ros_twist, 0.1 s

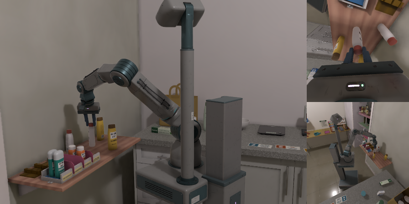R 590 163 1096, 22 -23 -95, 73 69 0, 27. Base. Camera -866 1088 1501, 71 -68 -17, -69 -72 -2

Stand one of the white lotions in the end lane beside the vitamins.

twist: {linear: {x: -0.021, y: 0.022, z: 0.018}, angular: {x: -0.01, y: 0.00, z: 0.67}}
gripper: {position: 0.019}
cmd_vel: {linear: {x: 0.000, y: 0.000}, angular: {z: 0.00}}
